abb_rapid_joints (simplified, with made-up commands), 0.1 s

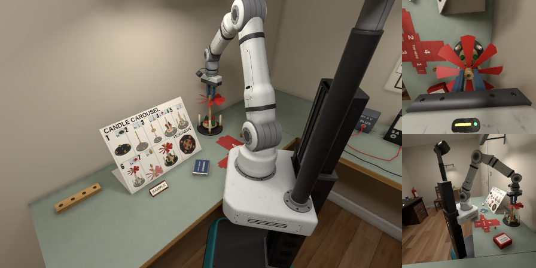R joints 61 22 107 2 51 -119, 306 -427 218, 2 2 -100, 84 -54 1, 21. Torso joints 519. Base. Camera 156 649 725, 15 -80 -58, -98 -18 -1
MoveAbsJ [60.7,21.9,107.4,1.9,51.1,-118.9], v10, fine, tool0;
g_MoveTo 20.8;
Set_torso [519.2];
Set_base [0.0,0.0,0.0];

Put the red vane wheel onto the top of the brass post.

MoveAbsJ [60.6,23.5,108.2,2.0,48.5,-119.0], v100, fine, tool0;
g_MoveTo 0.0;
Set_base [0.2,0.0,0.0];
